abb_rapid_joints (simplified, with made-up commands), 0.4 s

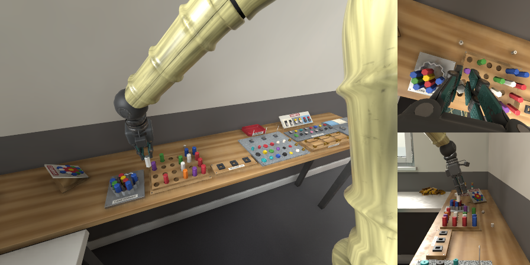R joints 153 3 43 115 -47 -40 63, 624 99 138, 30 4 -95, 14 -99 0, 17. Torso joints 460. Camera 138 -18 511, 83 -16 -53, -19 -98 0
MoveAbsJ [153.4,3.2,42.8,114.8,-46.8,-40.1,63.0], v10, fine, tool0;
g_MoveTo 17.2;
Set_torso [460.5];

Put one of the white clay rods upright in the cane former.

MoveAbsJ [152.0,-2.1,46.3,110.3,-44.7,-41.2,65.4], v200, fine, tool0;
g_MoveTo 13.5;
